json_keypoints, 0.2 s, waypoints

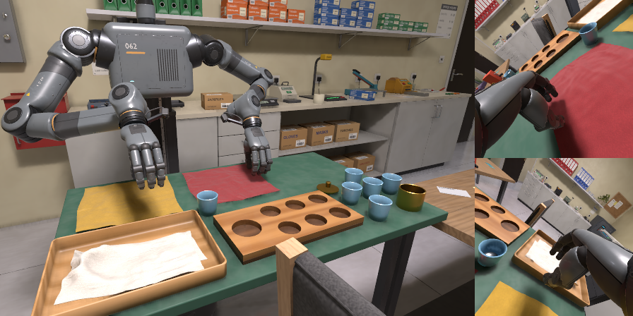R 553 -88 119, 24 4 -97, 97 3 25, 42, tips 17 18 124, 26 76 124, 6 76 124, -15 76 121. L 406 248 39, 2 -4 -100, -100 6 -2, 42, tips 17 -18 123, 26 -76 124, 6 -76 124, -15 -77 121. Base. Camera 1167 -159 381, -86 39 -34, 42 91 1
{"right": {"points": [524.0, -92.1, 235.1, 523.4, -88.7, 111.3, 583.0, -86.7, 126.3], "thumb": [16.9, 17.9, 123.6], "index": [26.2, 76.0, 124.4], "middle": [5.6, 75.9, 124.3], "ring": [-15.2, 76.2, 121.2]}, "left": {"points": [404.0, 253.2, 159.1, 375.0, 249.9, 38.6, 437.0, 246.0, 39.8], "thumb": [16.8, -17.6, 123.5], "index": [26.2, -76.5, 124.3], "middle": [5.6, -76.0, 124.5], "ring": [-15.2, -76.5, 120.9]}, "base": [0.0, 0.0, 0.000]}

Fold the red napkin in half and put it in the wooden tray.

{"right": {"points": [500.2, -56.1, 234.2, 493.1, -52.0, 110.6, 553.2, -49.7, 122.5], "thumb": [16.9, 18.7, 123.6], "index": [26.2, 75.7, 124.4], "ring": [-15.5, 76.0, 121.2]}, "left": {"points": [403.9, 253.5, 159.0, 374.9, 250.1, 38.5, 436.9, 246.2, 39.8], "thumb": [16.7, -17.7, 123.5], "index": [26.8, -76.5, 124.2], "middle": [5.6, -75.9, 124.5], "ring": [-15.3, -76.4, 120.9]}}
